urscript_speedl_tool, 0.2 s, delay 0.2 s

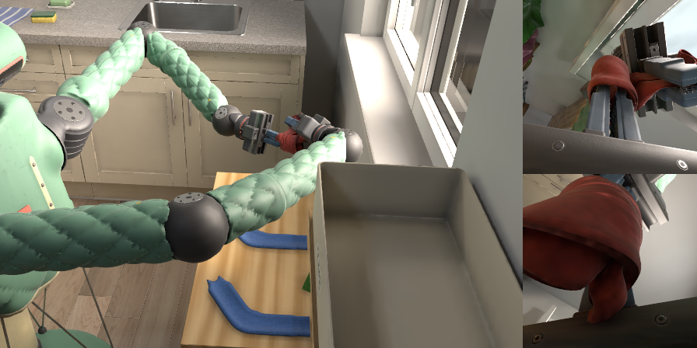R 97 686 1257, -55 14 82, -65 -69 -32, 4. L 83 717 1201, 77 -5 -64, 21 -92 32, 4. Camera 933, 1 56 83, 100 -3 0

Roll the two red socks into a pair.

speedl(in_tool([-0.005, -0.004, 0.001, -0.01, 0.00, 0.03]), a=5) # right
rq_move(162) # right
speedl(in_tool([0.000, 0.000, 0.000, 0.00, 0.00, 0.00]), a=5) # left
rq_move(255) # left
